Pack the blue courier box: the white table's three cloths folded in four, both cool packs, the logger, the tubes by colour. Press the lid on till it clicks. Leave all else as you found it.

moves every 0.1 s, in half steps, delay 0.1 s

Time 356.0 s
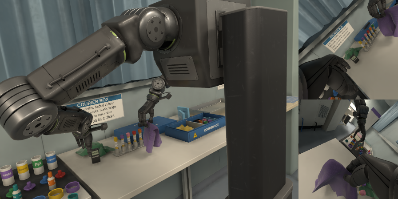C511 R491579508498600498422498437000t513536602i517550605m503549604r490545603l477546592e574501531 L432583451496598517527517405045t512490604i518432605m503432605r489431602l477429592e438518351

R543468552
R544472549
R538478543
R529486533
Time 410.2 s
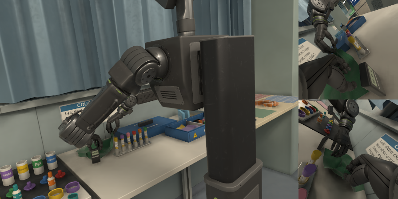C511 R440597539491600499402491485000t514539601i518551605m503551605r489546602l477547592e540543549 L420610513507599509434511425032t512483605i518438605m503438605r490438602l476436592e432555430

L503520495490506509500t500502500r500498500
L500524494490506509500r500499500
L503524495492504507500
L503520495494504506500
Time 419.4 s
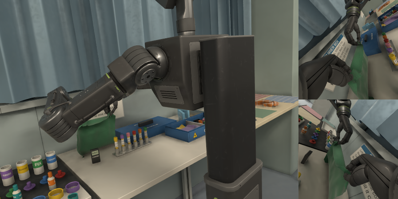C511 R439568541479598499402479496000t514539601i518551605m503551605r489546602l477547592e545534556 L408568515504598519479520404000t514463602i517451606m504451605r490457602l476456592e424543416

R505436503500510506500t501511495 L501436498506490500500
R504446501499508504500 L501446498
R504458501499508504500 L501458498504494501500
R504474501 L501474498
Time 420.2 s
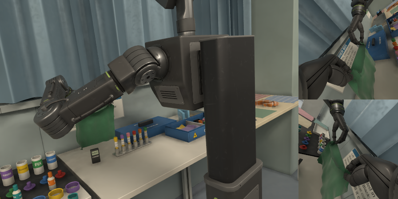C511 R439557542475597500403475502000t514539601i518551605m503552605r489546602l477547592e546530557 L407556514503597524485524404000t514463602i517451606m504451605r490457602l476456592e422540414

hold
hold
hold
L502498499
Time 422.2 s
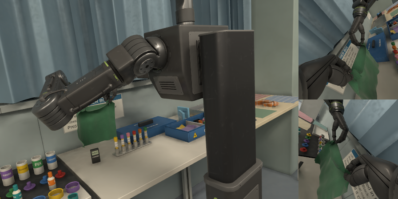C511 R440553541476597498403476505000t514539601i518551605m503552605r489546602l477547592e547524557 L409552514505597522485523404000t514463603i518451605m503451606r490457602l477456592e423533414

hold
hold
Lt500495498
hold
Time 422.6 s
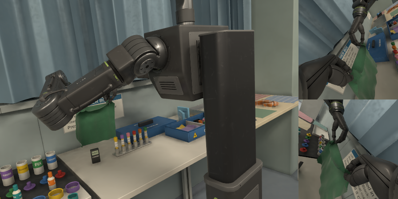C511 R440553541476597498403476504000t514539601i518551605m503552605r489546602l477547592e547525557 L409552514505597522485523404000t514464603i518452605m503451606r490458602l477456592e423533414

hold
hold
hold
hold
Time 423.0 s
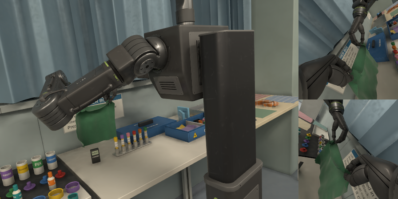C511 R440553541476597497403476504000t514539601i518551605m503552605r489546602l477547592e547525557 L409552514505597522485523404000t514464603i518452605m503451606r490458602l477456592e423533414

hold
hold
hold
hold
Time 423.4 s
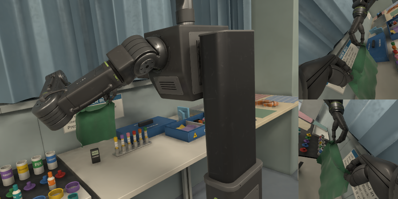C511 R440553541476597497403476504000t514539601i518551605m503552605r489546602l477547592e547525557 L409552514505597522485523404000t514464603i518452605m503451606r490458602l477456592e423533414

hold
hold
hold
hold
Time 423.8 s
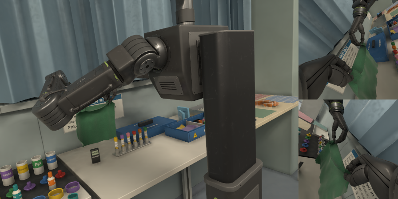C511 R440553541476597497403476505000t514539601i518551605m503552605r489546602l477547592e547525557 L409552514505597522485523404000t514464603i518452605m503451606r490458602l477456592e423533414

hold
hold
hold
hold
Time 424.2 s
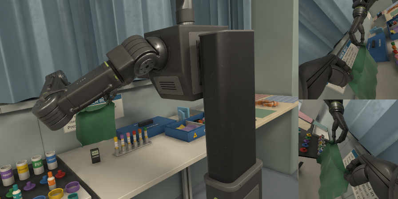C511 R440553541476597497403476505000t514539601i518551605m503552605r489546602l477547592e547525557 L409552514505597522485523404000t514464603i518452605m503451606r490458602l477456592e423533414

hold
hold
hold
hold
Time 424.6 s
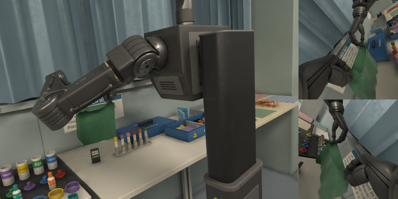C511 R440553541476597497403476505000t514539601i518551605m503552605r489546602l477547592e547525557 L409552514505597522485523404000t514464603i518452605m503451606r490458602l477456592e423533414

hold
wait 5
R505496496 L503498497
R508496493504500501500 L506498494501498502500
R512494490504502501500 L512500490
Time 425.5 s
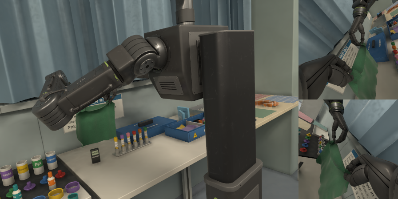C511 R440553541476597497403476504000t514539601i518551605m503552605r489546602l477547592e547525557 L409552514505597522485523404000t514464603i518452605m503451606r490458602l477456592e423533413

R515496487506502500500 L515500487502496501500
R517498487504504501500 L515500487502496501500
R515500489504504501500 L515500487502496501500
R516500491504504501500 L513500488502496501500
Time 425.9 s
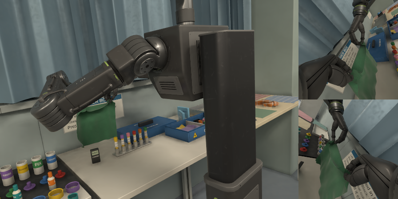C511 R442553539475597500403475505000t514539601i518551605m503552605r489546602l477547592e548525557 L410552512504597524487524404000t514464603i518452605m503451606r490458602l477456592e423534410

R516500491 L513500488502496501500
R515498489503502503500 L515498487502496501500
R515496489503502503500 L515496487502494499500
R516494491503504503500 L514496490502494499500
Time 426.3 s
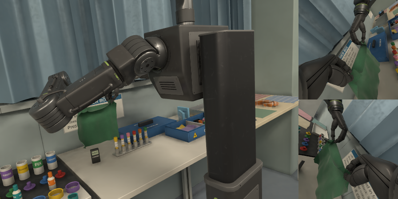C511 R444553537474597503404474506000t514539601i518551605m503552605r489546602l477547592e549526557 L412552510503597525489525404000t514464603i518452605m503451606r490458602l477456592e424534407

R517492493 L512496490502494499500
R517492493501504502500 L512496490502494499500
R517492493 L514496490
R517492493499502502500 L514496490504496501500
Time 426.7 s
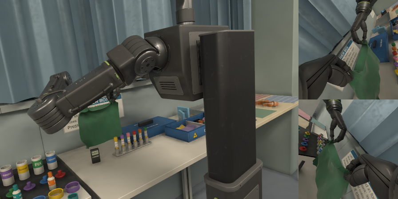C511 R446552536473596504404473508000t514539601i518550605m503552605r489546602l477547592e551527557 L414552509502597526492526404000t514464603i518452605m503452606r490458602l477456592e424533405

R517490493499502502500 L512494490504496501500
R515490493499502504500 L512494492504494501500
R513488496 L510494493
R511492496501502502500 L509494495
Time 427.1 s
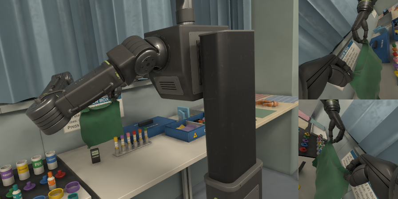C511 R448551535472596504405472509000t514539601i518550605m503552605r489546602l477547592e553527558 L415551508501596528495528404000t513464603i518452605m503452606r490458602l477456592e424533402

L505496496500498500500
hold
L504498499
hold
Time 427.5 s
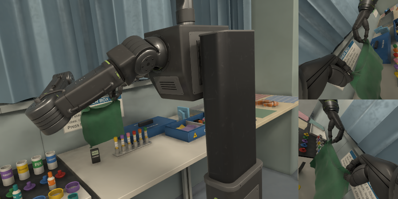C511 R448550535471596504405471509000t514539601i518550605m503552605r489546602l477547592e553527558 L416551507501596528496528404000t513464603i518452605m503452606r490458602l477456592e425533402

hold
hold
hold
hold
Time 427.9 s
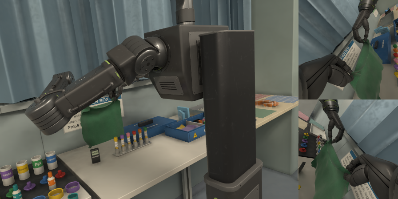C511 R448550535471596504405471510000t514539601i518550605m503552605r489546602l477547592e553527558 L416551507501596528496528404000t513464603i518452605m503452606r490458602l477456592e425533402

L503498497
hold
hold
hold
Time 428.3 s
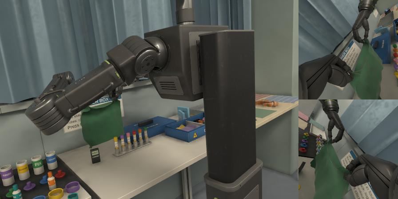C511 R448550535471596504405471510000t514539601i518550605m503552605r489546602l477547592e553527558 L416551507501596528496528404000t513464603i518452605m503452606r490458602l477456592e425533401

hold
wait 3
R502496499
R502486499e501484502 L502488499e499490502
R502470499e501468502 L502470499e499472502
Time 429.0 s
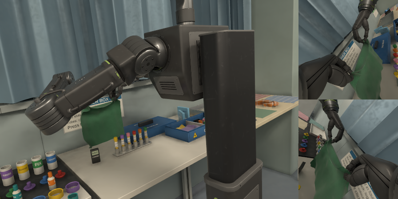C511 R448550535471596504405471510000t514539601i518550605m503552605r489546602l477547592e553527558 L416551507501596528496528404000t513464603i518452605m503452606r490458602l477456592e425533401

R504450501e501452502 L502450499e499454502
R504436499e501442502 L504436499e499444502
R504430499e499438502 L504430499e499440504
R504434499e498438501 L504434499e499442504
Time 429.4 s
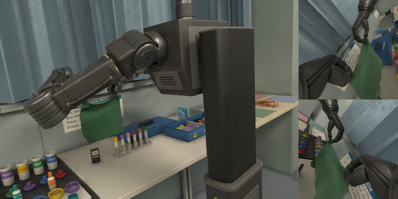C511 R448542535471596504405471510000t514539601i518550605m503552605r489546602l477547592e553519558 L416543507501596528496528404000t513464603i518452605m503452606r490458602l477456592e424525401

R504446501e502444499 L502446499e501446502
Re502460499 L502466499e502460501
hold
R502494499
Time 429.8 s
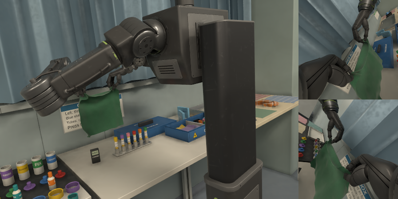C511 R448535535471596504405471510000t514539601i518550605m503552605r489546602l477547592e553511558 L416536507501596528496528404000t513464603i518452605m503452606r490458602l477456592e424517401

hold
hold
hold
hold
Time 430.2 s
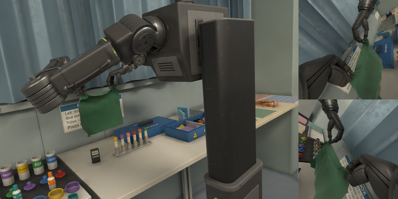C511 R448535535471596504405471510000t514539601i518550605m503552605r489546602l477547592e553511558 L416536507501596528496528404000t513464603i518452605m503452606r490458602l477456592e425517401

hold
R504494499 L504494499
R504482499e500486500 L504482499e501486504
R504468501e500470500 L504468499e501470504
R504458501e502460499 L502458499e501460502
R504462499e500462500 L504462499e501464502
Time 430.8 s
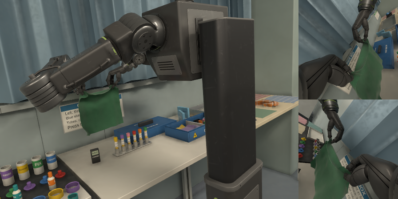C511 R448532535471596504405471510000t514539601i518550605m503552605r489546602l477547592e553508558 L416533507501596528496528404000t513464603i518452605m503452606r490458602l477456592e425514401

hold
R504488499
L502494499
hold
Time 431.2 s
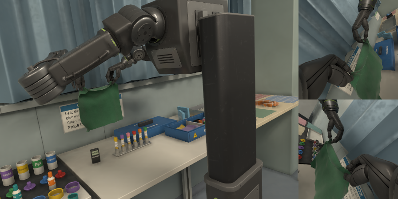C511 R448528535471596504405471510000t514539601i518550605m503552605r489546602l477547592e553505558 L416529507501596528496528404000t513464603i518452605m503452606r490458602l477456592e425511401

hold
hold
R512498498 L511496496
R520498498 L520496496
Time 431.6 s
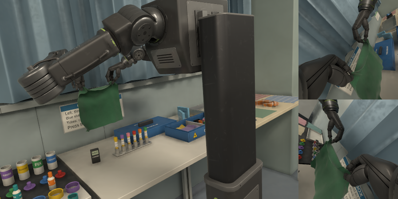C511 R449528535471596504405471510000t514539601i518550605m503552605r489546602l477547592e553505558 L416529507501596528496528404000t513464603i518452605m503452606r490458602l477456592e425511401

R534498496 L536496493
R548498494498500501500 L548496494
R558500493 L560496492500498500500
R567502492498500499500 L566496490
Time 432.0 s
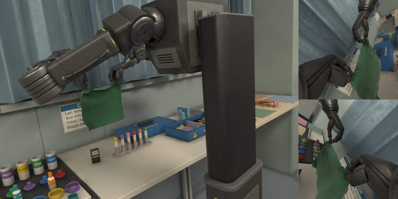C511 R454528534471596504405471510000t514539601i518550605m503552605r489546602l477547592e558505559 L422528506501596528496528404000t513464603i518452605m503452606r490458602l477456592e425511400

R571502493 L570498491498498501500t500494498i499506498
R571502493499500496500 L570498491498500501500t500491497i499507498m501504498
R573502492 L573500492t501489496i499508497
R575504494499500496500 L575502494496500501500t501487495i500510497m501505498
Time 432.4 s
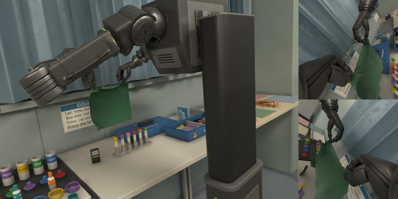C511 R465528533472596503405472510000t514539601i518550605m503552605r489546602l477547592e568505560 L432528505500596528497528404000t513464603i517452606m504453606r490458602l477456592e426512399

R575504494499500496500 L577502493496500499500t502485494i500511496m500506497l500501500
R575504494498500494500 L575504494496500499500t502484492i499513495m500507497
R574506494 L571504493496500499500t501483492r500501500
R567508494501500496500 L567508494
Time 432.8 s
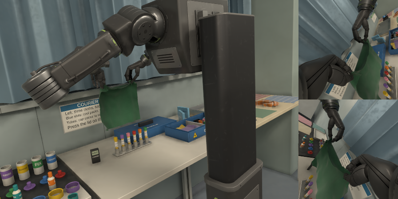C511 R476529532474597503404474510000t514539601i518551605m503552605r489546602l477547592e578504560 L444529504501597526497526403000t513464603i518452606m503453606r490459602l477457592e427515401

R558512493 L560514492
R552520492 L552522492
R545536490499500498500 L545536490
R541550490 L539550490t502486494i500511496m500506497
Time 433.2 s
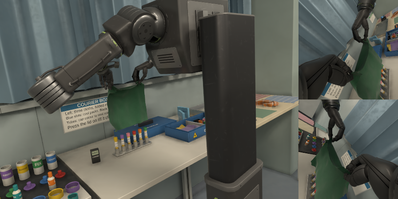C511 R485532531475597503404475510000t514539601i518550605m503552605r489546602l477547592e587504559 L452532503501597525497525403000t513464603i517452606m503453606r490459602l477457592e429519402

R533562492e537514484 L533562490t501488495i500510496
R527568494e531516484 L525568492t500494498i499507498m500504498
R519570494500500500500 L519568494i499507498
R513568496501500502500 L511568496
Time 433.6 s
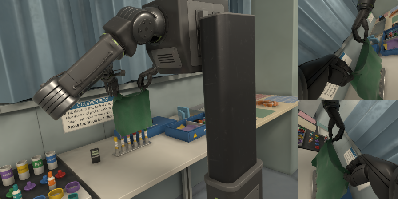C511 R489542531476597503404475510000t514539601i518550605m503552605r489546602l477547592e592506556 L457542502501597525497525403000t513464604i518453606m503455605r490459602l477457592e433524400

R508566498501500504500 L508564498502500501500l500501500
R506560498502500506500 L505560496504500501500r500501500
R504550499 L505550496506500500500
R504538499501500504500 L503538497
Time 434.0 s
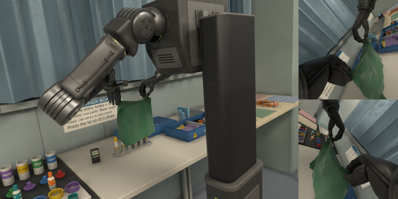C511 R490552531473596503404473510000t514539601i518550605m503552605r489546602l477547592e594511553 L458552502501596526497526404000t512464603i518453606m503457604r490460602l477458592e437526397

R503524497 L501524498
hold
hold
hold
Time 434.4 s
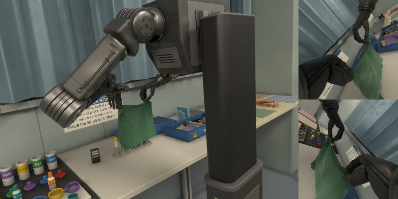C511 R490555530472596503404472510000t514539601i518550605m503552605r489546602l477547592e595512552 L458555502501596528497528404000t512464603i518453606m503457604r490460602l477458592e438527396

hold
hold
hold
hold
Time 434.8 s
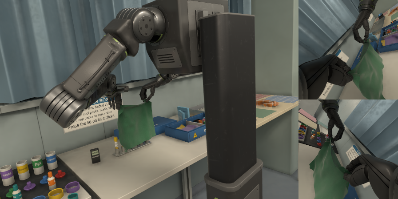C511 R490555530472596503404472510000t514539601i518550605m503552605r489546602l477547592e595512552 L458555502501596528497528404000t512464603i518453606m503457604r490460602l477458592e438527396

R499498498
hold
hold
hold
hold
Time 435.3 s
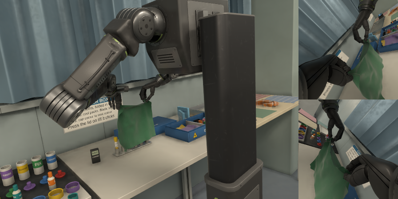C511 R490555530473596503404472510000t514539601i518550605m503552605r489546602l477547592e595512552 L458555502501596528497528404000t512464604i518453606m503457604r490460602l477458592e438527396

hold
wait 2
R505506496 L505506496
R508516491 L506514492
R512528486 L512528486500502500500
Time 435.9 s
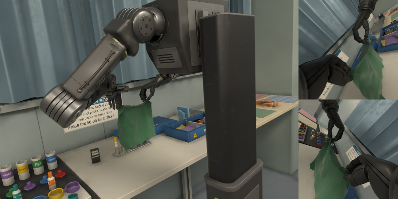C511 R490556530472596503404472510000t514539601i518550605m503552605r489546602l477547592e595513552 L458556502501596528497528404000t512464604i518453606m503457604r490460602l477458592e439527395

R517540480 L517538480
R522548475 L522548475
R526552469 L524552470
R529554466 L527554467
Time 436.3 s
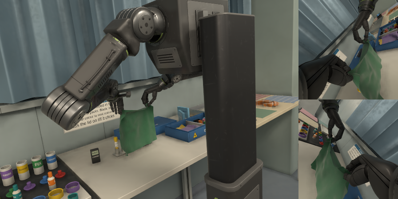C511 R493563527472596503404472510000t514539601i518550605m503552605r489546602l477547592e597516549 L460563499501596528496528404000t512464604i518453606m503457604r490460602l477458592e441529392

R531554463499500502500 L531554463502500499500
R533552463 L533552463
R534550460 L534550460
R536550460501500502500e526520469 L535550458502500499500
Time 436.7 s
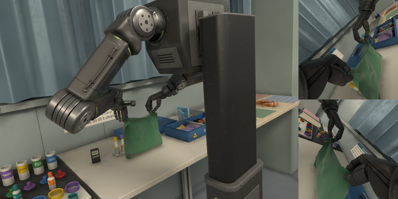C511 R498571521471596503405471510000t514539601i518550605m503552605r489546602l477547592e601520544 L465571493501596528496528404000t512464604i518453606m503457604r490460602l477458592e447530386

R537550457501500502500e526520467 L535550458
R537550457501500504500e527520465 L535550458504500501500
R537548457 L535548458
R538548459 L537548457
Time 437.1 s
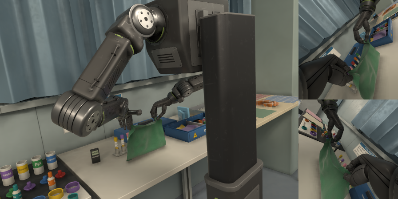C511 R503579515470595503405470510000t514539601i518550605m503552605r489546602l477547592e605524539 L470579487501595530496530405000t512464604i518453606m503457604r490460602l477458592e453531380

R535548458501500502500 L537548457502500499500
R536548460 L537548457502500499500
R535548458501500502500 L535548458
R537546457 L535548458
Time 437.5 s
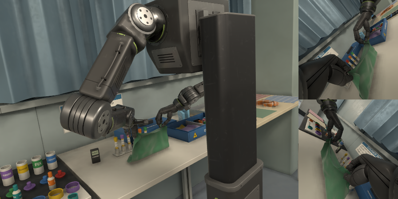C511 R508587509469595503406469510000t514539601i518550605m503552605r489546602l477547592e609527533 L476586481501595531496531405000t512464603i518453606m503457604r490460602l477458592e460531375

R537548457499500502500 L535548458502500499500
R537546457 L537546457
R538546459501500502500 L537546457
R537546457501500502500 L535546456502500501500
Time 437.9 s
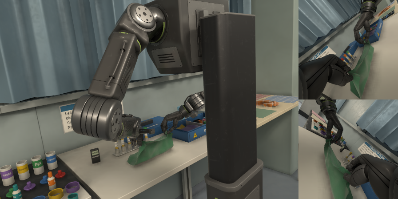C511 R514594502468595503406468510000t514539601i518550605m503552605r489546602l477547592e613530525 L482594474502595532496532405000t512464603i518453606m503457604r490460602l477458592e468531371

R537546457501500502500e522514449 L537546457
R537546457e522512449 L537546455
R537544457501500502500e520512448 L537544457
R536542460e520510448 L535542458502500499500
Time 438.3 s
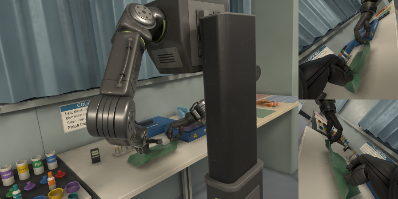C511 R519601496467594503406467510000t514539601i518550605m503552605r489546602l477547592e617532517 L487601468501594533496533406000t512464603i518453606m503457604r490460602l477458592e477531367

R534540460501500502500e518508449 L532540461
R528534468e514506458 L527534467
R522526475e509504468 L522526475
Re505502482
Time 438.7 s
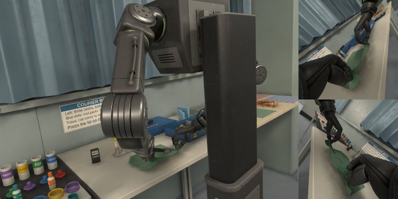C511 R524607490466594504407466510000t514539601i518550605m503552605r489546602l477547592e619533510 L492606462501594534496534406000t512464603i518453606m503457604r490460602l477458592e484531366

R508508491
L501502498
hold
hold
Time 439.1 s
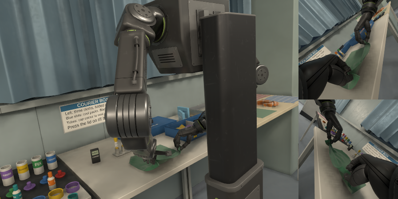C511 R525608489466594504407466510000t514539601i518550605m503552605r489546602l477547592e620533509 L493607461501594534496534406000t512464603i518453606m503457604r490460602l477458592e485531365

hold
hold
R499500502
R497500505 L497500503
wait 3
